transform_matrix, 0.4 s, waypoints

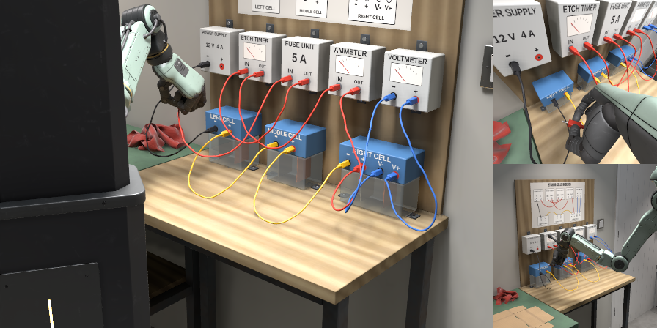R 629 -318 182, 50 10 -86, -35 -89 -30, 0, tips 22 42 128, 26 67 131, 8 54 76, -14 52 68. Base. Camera -955 -41 592, 91 -26 -33, -27 -96 0
matrix: 0.790 -0.352 0.502 0.629 -0.455 -0.885 0.096 -0.318 0.411 -0.304 -0.859 0.182; gripper: 0.000; thumb: 0.022 0.042 0.128; index: 0.026 0.067 0.131; middle: 0.008 0.054 0.076; ring: -0.014 0.052 0.068
base: 0.000 0.000 0.000

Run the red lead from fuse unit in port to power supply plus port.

matrix: 0.473 -0.723 0.504 0.661 -0.804 -0.588 -0.089 -0.365 0.361 -0.363 -0.859 0.237; thumb: 0.025 0.059 0.119; index: 0.028 0.051 0.120
